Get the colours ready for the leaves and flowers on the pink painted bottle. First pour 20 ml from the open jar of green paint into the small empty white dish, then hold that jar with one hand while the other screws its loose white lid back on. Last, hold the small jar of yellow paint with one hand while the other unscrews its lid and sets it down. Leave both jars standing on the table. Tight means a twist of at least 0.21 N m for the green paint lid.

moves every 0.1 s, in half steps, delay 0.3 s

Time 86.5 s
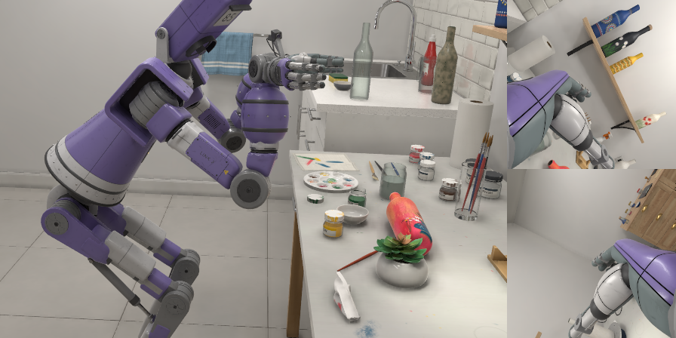C518 R540539553589485456456504410096t515488623i521606624m504606625r487607622e502619583 L554555689536486408407495464096t515512623i521394624m504394625r487393622e484629736

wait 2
Li501500500r500511501
Li502500500m501500500r500542494
Li502500500m502500500r502563467
Lr503550448
Lr502523456
Lr501504479
Lr500500492
Lr500499496
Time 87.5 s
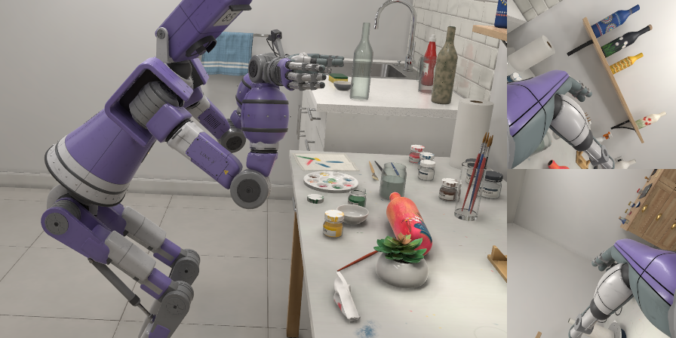C518 R540539553589485456456504410096t515488623i521606624m504606625r487607622e502619583 L554555689536486408407495464096t515512623i523394624m506394625r490460580e484629736

hold
Ri501500500r500489501
Ri502500500m501500500r500458494
Ri502500500m502500500r502437467
Rm502500500r503450448
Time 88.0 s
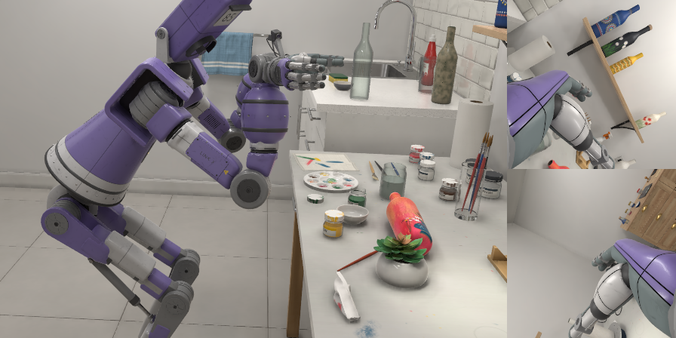C518 R540539553589485456456504410096t515488623i521606624m504606625r487604622e502619583 L554555689536486408407495464096t515512623i523394624m506394625r490460566e484629736

Rr502479458
Rr501496480
Rr500499493
Rr500500494
R501500502r500501496
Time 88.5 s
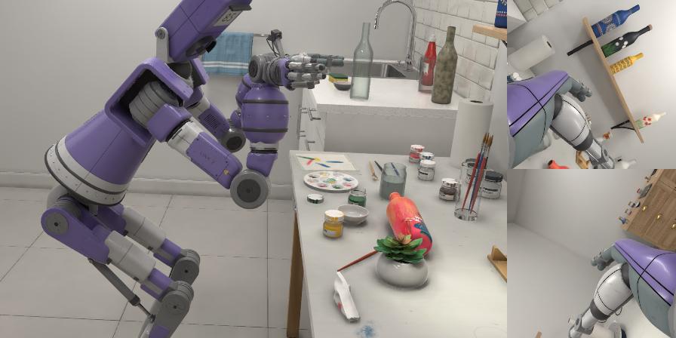C518 R540539553589485456456504410096t515488623i523606624m506606625r490540572e502619583 L554555689536486408407495464096t515512623i523394624m506394625r490460566e484629736

R512500509496496505500
R527502520491488514500
R542504533484480522500e500498493
R556508548479474528500e499496488
R571514564472468539500e500494487
